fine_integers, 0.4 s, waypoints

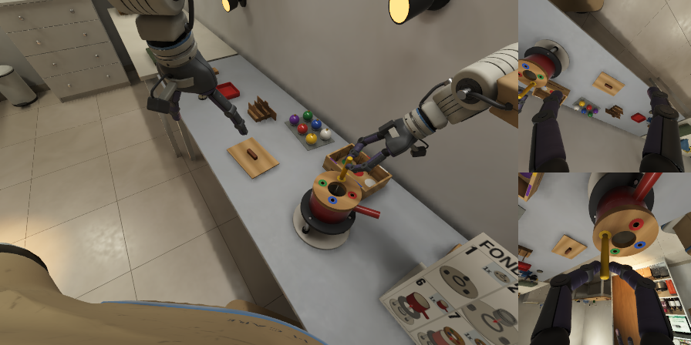R 519 -68 1052, -9 56 -82, -99 -14 1, 9, tips 0 -13 145, 0 13 146. L 390 242 1192, 25 0 -97, -3 100 0, 126, tips 0 74 146, 0 -74 147. Base. Camera 90 26 1465, 60 21 -77, 33 -94 0
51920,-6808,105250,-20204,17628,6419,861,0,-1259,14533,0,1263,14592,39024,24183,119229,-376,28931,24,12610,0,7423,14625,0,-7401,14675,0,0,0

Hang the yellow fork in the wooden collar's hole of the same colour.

51966,-6785,104118,-20208,17623,6416,1276,0,-1591,14542,0,1585,14599,39014,24184,119237,-379,28930,9,12610,0,7452,14630,0,-7407,14669,0,-3,-1
